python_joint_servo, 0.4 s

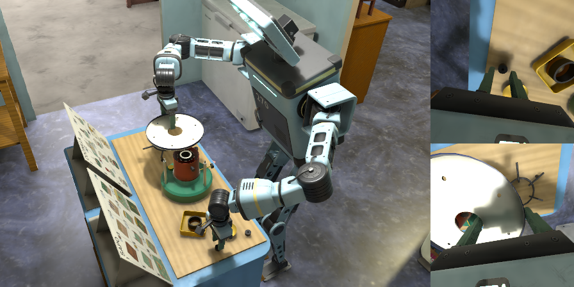R joints 110 39 -87 101 93 -94 62, 483 -182 231, 0 -1 -100, 1 -100 1, 90. L joints 106 52 -111 87 -90 67 -143, 513 353 57, 0 0 -100, 1 -100 0, 33. Torso joints 473. Base. Camera 937 1118 1247, -36 -68 -64, -89 45 2
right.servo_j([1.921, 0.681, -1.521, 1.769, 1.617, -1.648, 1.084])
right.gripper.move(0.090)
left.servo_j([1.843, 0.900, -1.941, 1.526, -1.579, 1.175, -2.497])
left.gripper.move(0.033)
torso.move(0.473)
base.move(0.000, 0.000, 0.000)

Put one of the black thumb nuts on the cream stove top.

right.servo_j([1.911, 0.451, -1.526, 1.667, 1.612, -1.626, 1.209])
right.gripper.move(0.081)
left.servo_j([1.838, 0.898, -1.943, 1.524, -1.579, 1.172, -2.497])
torso.move(0.474)
